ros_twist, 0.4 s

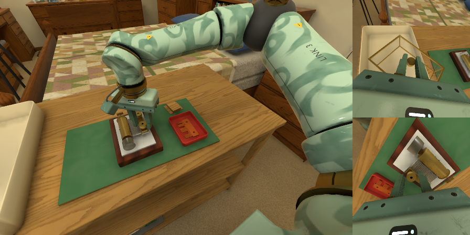R 521 -108 892, 0 0 -100, 67 74 0, 35. L 608 324 993, 74 -36 -57, -44 -90 0, 21. Base. Head -31 45. Camera 206 -42 1224, 60 -37 -71, -52 -86 0

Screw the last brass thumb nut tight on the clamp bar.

right_twist: {linear: {x: 0.001, y: -0.001, z: 0.000}, angular: {x: 0.00, y: 0.00, z: 1.87}}
right_gripper: {position: 0.035}
left_twist: {linear: {x: 0.000, y: 0.000, z: 0.000}, angular: {x: 0.00, y: 0.00, z: 0.00}}
left_gripper: {position: 0.000}
cmd_vel: {linear: {x: 0.000, y: 0.000}, angular: {z: 0.000}}
head: {pan: 0.00, tilt: 0.00}
